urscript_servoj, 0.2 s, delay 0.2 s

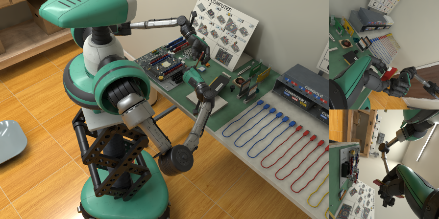R joints 27 53 -45 114 140 -41 -152, 407 -7 1042, 60 76 -26, -69 65 32, 0, tips 15 41 125, 16 56 125, 7 45 63, -10 43 56, -22 42 51. L joints 45 43 -43 101 108 -59 44, 442 10 1091, -53 -81 -25, -83 44 35, 26, tips 15 -26 125, 24 -67 125, 6 -68 126, -10 -40 66, -21 -39 60. Torso joints 328. Base. Camera -123 -951 1964, 25 62 -74, 92 -38 -1
servoj([0.4721, 0.9223, -0.7810, 1.9958, 2.4450, -0.7097, -2.6527]) # right
rq_move(255) # right
set_thumb([0.015, 0.041, 0.125]) # right
set_index([0.016, 0.056, 0.125]) # right
set_middle([0.007, 0.045, 0.063]) # right
set_ring([-0.010, 0.043, 0.056]) # right
set_little([-0.022, 0.042, 0.051]) # right
servoj([0.7900, 0.7529, -0.7560, 1.7641, 1.8904, -1.0245, 0.7674]) # left
rq_move(185) # left
set_thumb([0.015, -0.026, 0.125]) # left
set_index([0.024, -0.067, 0.125]) # left
set_middle([0.006, -0.068, 0.126]) # left
set_ring([-0.010, -0.040, 0.066]) # left
set_little([-0.021, -0.039, 0.060]) # left
set_torso([0.328])
set_base([0.000, 0.000, 0.0000])

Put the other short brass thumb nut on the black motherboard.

set_thumb([0.017, 0.054, 0.120]) # right
set_index([0.018, 0.043, 0.120]) # right
set_middle([0.007, 0.044, 0.063]) # right
servoj([0.7885, 0.7559, -0.7527, 1.7627, 1.8952, -1.0283, 0.7629]) # left
rq_move(209) # left
set_thumb([0.016, -0.035, 0.123]) # left
set_index([0.023, -0.065, 0.125]) # left
set_middle([0.006, -0.064, 0.124]) # left
set_ring([-0.010, -0.040, 0.065]) # left
set_little([-0.021, -0.039, 0.059]) # left
set_base([0.000, 0.000, 0.0001])
